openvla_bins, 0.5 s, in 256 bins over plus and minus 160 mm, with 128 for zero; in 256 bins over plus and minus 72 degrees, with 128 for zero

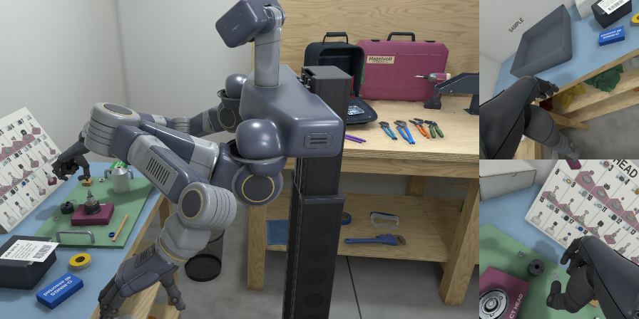R -536 71 1253, 1 95 30, -100 0 0, 19, tips 17 23 106, 17 70 108, 7 43 74, -10 40 66, -21 39 60. L -163 256 675, 0 91 42, 100 -3 8, 96, tips 15 12 123, 21 -106 124, 4 -106 125, -13 -107 122, -28 -104 102. Base. Camera 699, 1 -91 -42

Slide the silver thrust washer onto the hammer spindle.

105 158 164 130 128 128 49 128 128 128 128 128 128 128 128 128 128 128 128 128 128 128 128 128 128 128 128 128 255 128 128 128 128 128 128 128 128 128 128 128 128 128 128 128 128 128 128
